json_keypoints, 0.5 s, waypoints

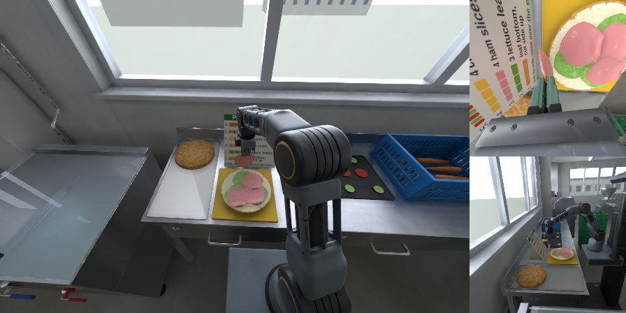R 530 142 150, 1 0 -100, -98 -22 -1, 4. Base. Camera 21 170 648, 70 3 -72, 4 -100 0
{"arm": {"points": [528.2, 142.1, 270.2, 541.3, 144.4, 150.4, 518.3, 139.3, 150.1]}, "base": [0.0, 0.0, 0.000]}

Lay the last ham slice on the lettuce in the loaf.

{"arm": {"points": [464.3, 181.4, 227.9, 478.6, 182.8, 108.1, 453.2, 179.4, 107.8]}}
